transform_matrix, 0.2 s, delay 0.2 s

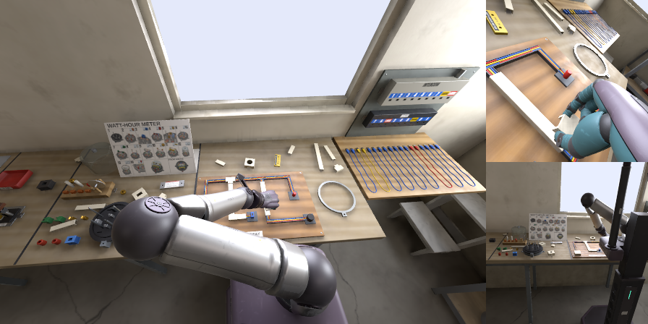R 374 14 929, 10 -7 -99, 29 -95 9, 11, tips 15 29 124, 15 65 125, 6 45 63, -10 42 56, -22 42 51. Base. Head -4 51. Camera 17 151 1673, 63 -5 -77, -7 -100 0
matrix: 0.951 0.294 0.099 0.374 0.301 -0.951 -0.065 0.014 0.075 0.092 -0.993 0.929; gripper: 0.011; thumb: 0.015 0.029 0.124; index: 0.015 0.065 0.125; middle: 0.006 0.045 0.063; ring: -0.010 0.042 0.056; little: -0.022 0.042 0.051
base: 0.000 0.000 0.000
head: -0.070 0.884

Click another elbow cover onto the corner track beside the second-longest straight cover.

matrix: 0.988 0.121 0.093 0.321 0.130 -0.987 -0.097 0.016 0.080 0.108 -0.991 0.906; gripper: 0.000; thumb: 0.017 0.050 0.118; index: 0.018 0.045 0.119; ring: -0.010 0.044 0.056; little: -0.021 0.041 0.051
